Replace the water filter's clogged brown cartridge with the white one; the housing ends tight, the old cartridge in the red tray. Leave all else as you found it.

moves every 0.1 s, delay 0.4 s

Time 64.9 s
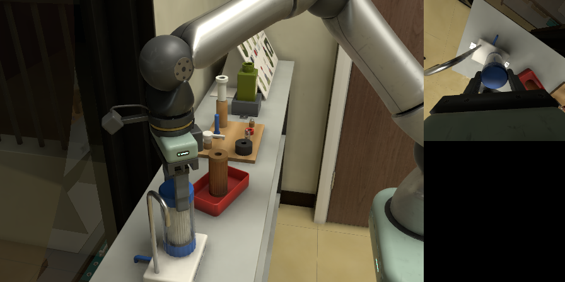C530 R484607387500600500471500596057e552534444

R500500501501553500500
R500500501501554500500
R500500501501553500500
R500500501501553499500
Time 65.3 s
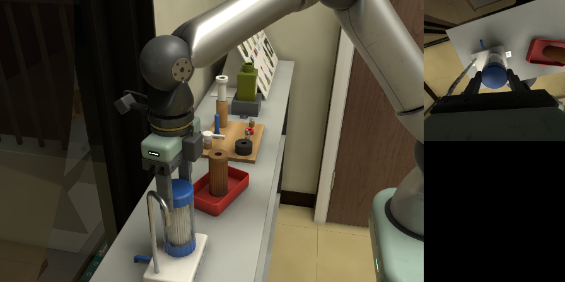C530 R484607387500600499548500588057e556529438

R500500501501553499500
R500500501501553499500
R500500501501553499500e502497489
R500500501501553499500
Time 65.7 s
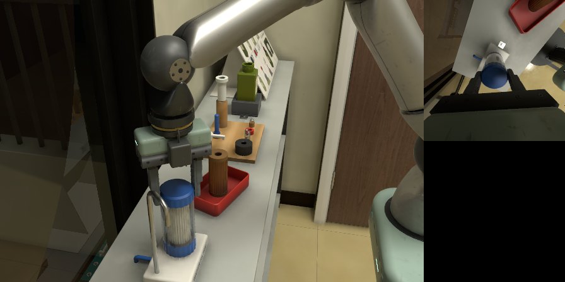C530 R484607387500600499597500526057e560524431

R500500501501553499500
R500500501500553499500
R500500501500553499500
R500500501500553499500
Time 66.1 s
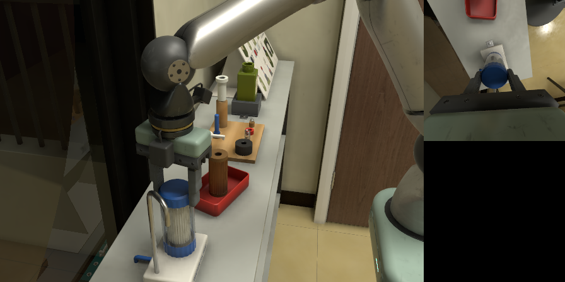C530 R484607387499600500585500448057e562522425

R500500501500553500500
R500500501500553500500
R500500501500553500500
R500500501500553500500
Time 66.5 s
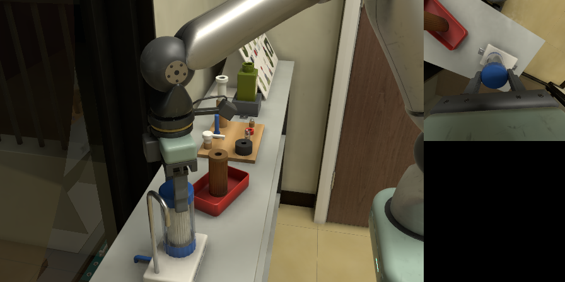C530 R484607387500600500521500402057e564521420

R500500501500553500500
R500500501500553500500
R500500501500554500500e501500495
R500500501500553500500
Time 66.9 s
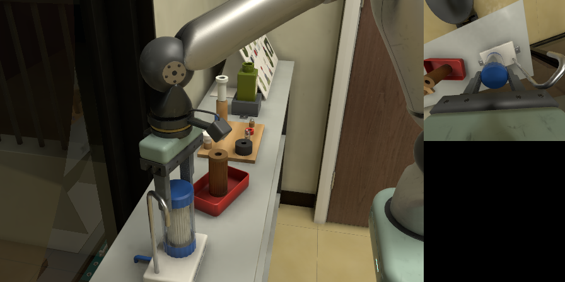C530 R484607387500600500444500417057e565520415

R500500501501553500500
R500500501501553500500
R500500501501552500500
R500500501501544500500
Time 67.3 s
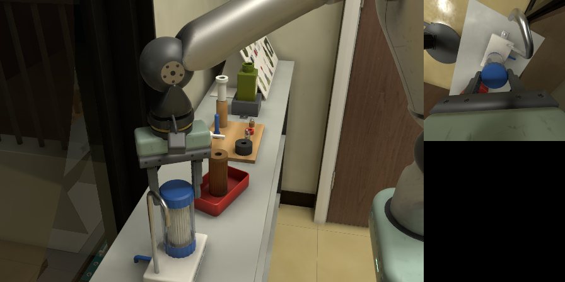C530 R484607387500600500401500483057e566519412

R500500501501535500500
R500500501500529500500
R500500500500523500500
R499500500500518500500
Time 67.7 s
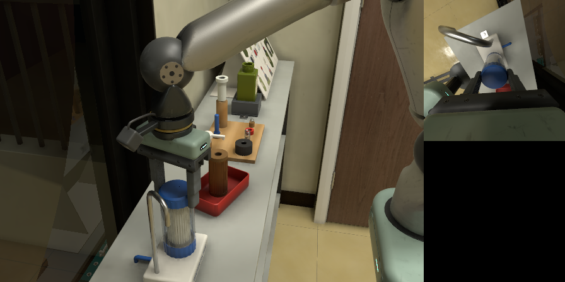C530 R484608387500600500418500557057e567519409

R499500500500515500500
R499500500500510500500
hold
hold
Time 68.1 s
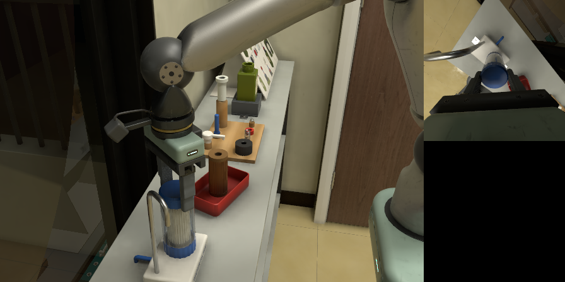C530 R485608387500600500445500583057e568519406

R499500501500503500512
hold
R500500500500502500500
hold
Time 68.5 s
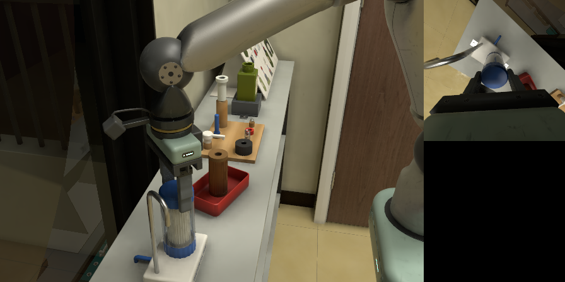C530 R485608387500600500453500588057e568519406

R500498499
R500488500
R501475500
R503462501500498502503
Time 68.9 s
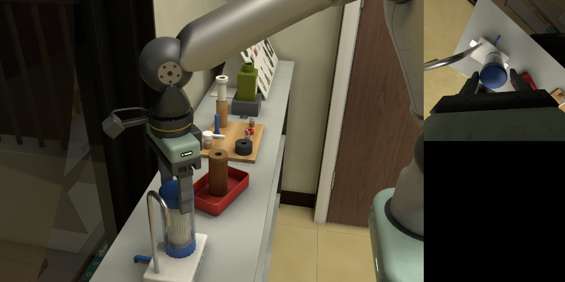C530 R484608387501600500454500589069e567519406

R506455501499495505509
R516458503498488511500
R525465505498482517508
R530470507499480521500
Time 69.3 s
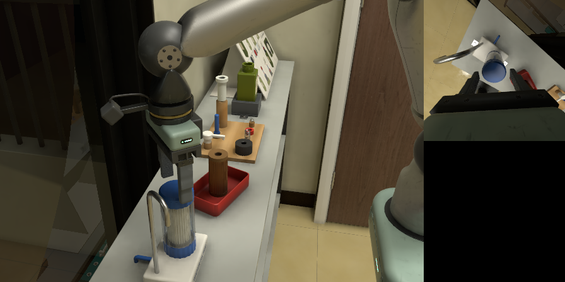C530 R485600387500600500454500589069e569518406

R529475507501480521503
R524481506502484517500
R516487503501489512500
R508494502501495506500
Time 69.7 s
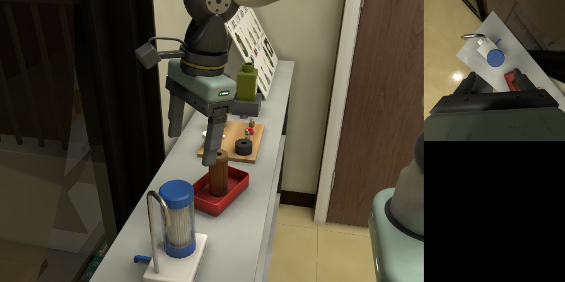C530 R493583389480598496438491578086e587511411

hold
R499500500500500500500
hold
R500500500
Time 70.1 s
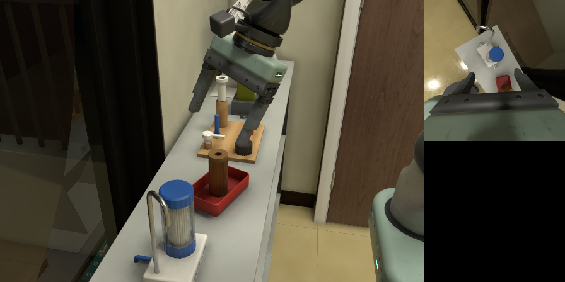C530 R502575391459591491427474563089e611508416

hold
hold
hold
hold
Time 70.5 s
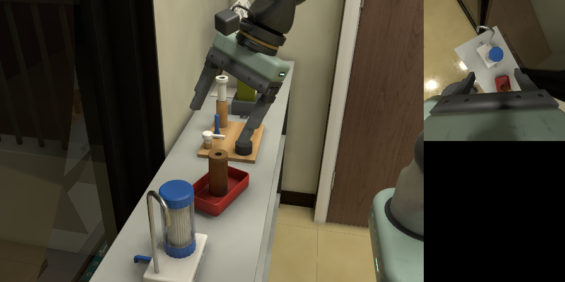C530 R502575391459591491427473563089e613508417

hold
hold
hold
hold
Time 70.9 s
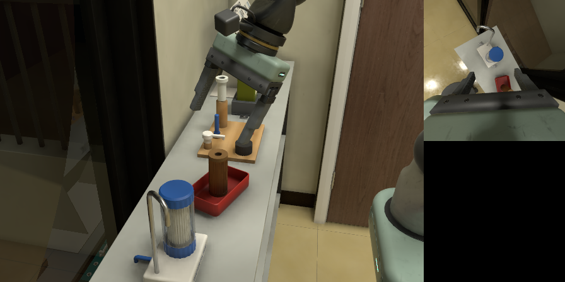C530 R502575391459591491427473563089e613508417

hold
hold
hold
hold
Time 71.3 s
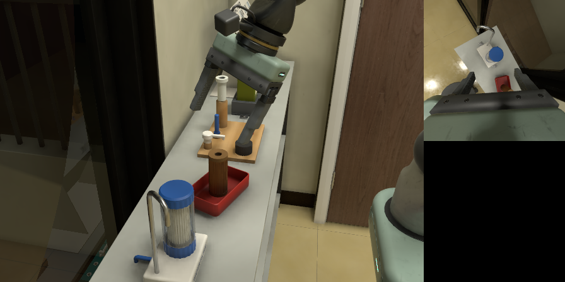C530 R502575391459591491427473563089e613508417

done
